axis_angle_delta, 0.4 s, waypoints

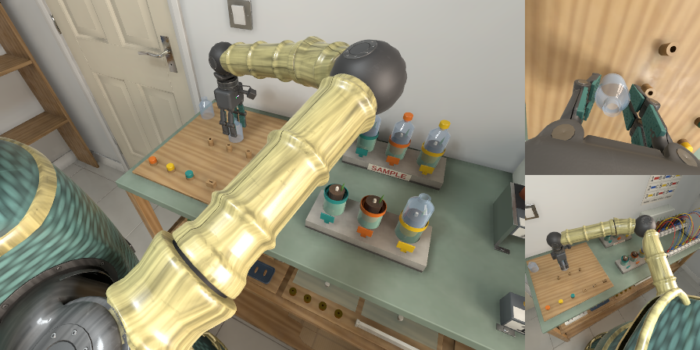R 707 149 62, 1 0 -100, -99 -14 -1, 49. Camera 120 -429 627, 56 45 -70, 59 -81 -5

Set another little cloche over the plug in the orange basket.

position: -2.5 -13.7 5.6; rotation: -0.47 0.88 -0.04 0.5; gripper: 4.6
